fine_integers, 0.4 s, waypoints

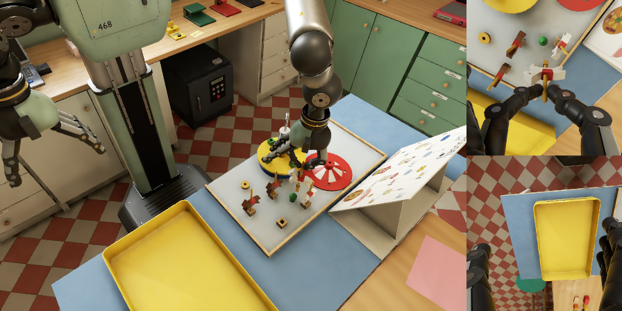R 425 -299 397, 0 0 -100, 0 100 0, 126, tips 0 -75 145, 23 74 147, 0 74 147, -23 74 147. L 649 171 228, 0 0 -100, 88 48 0, 2, tips 0 12 145, 23 -87 140, 0 -8 147, -23 -94 137. Base. Camera 913 -256 811, -52 40 -76, 62 78 -2
42481,-29870,39656,-7,-31395,-13,12610,0,-7533,14508,2303,7366,14673,0,7366,14673,-2303,7366,14673,64879,17138,22791,-15957,-27042,-47,194,0,1156,14504,2303,-8679,14030,0,-808,14658,-2303,-9395,13654,0,0,0

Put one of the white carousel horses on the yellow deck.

42511,-29815,39662,-6,-31394,-12,12610,0,-7528,14510,2303,7360,14675,0,7361,14675,-2303,7360,14675,62576,21362,25025,-23655,-20576,12,0,0,734,14375,2303,-8687,14022,0,-190,14329,-2303,-9474,13635,15,19,4
